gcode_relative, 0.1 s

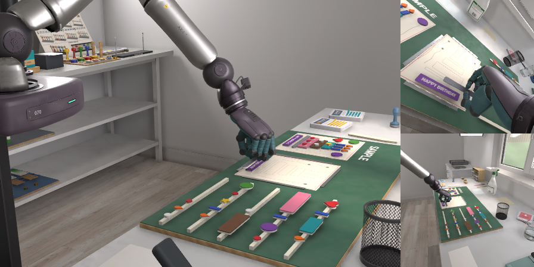R 541 292 794, -8 1 -100, 98 -17 -8, 2, tips 18 34 107, 19 56 108, 7 44 65, -10 42 57, -22 41 52. Camera 871 -883 1216, -36 89 -28, 93 37 -1

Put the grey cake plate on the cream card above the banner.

G91 G1 X3.6 Y9.2 Z-6.3 A-0.2 B0.5 C0.0 S0.0
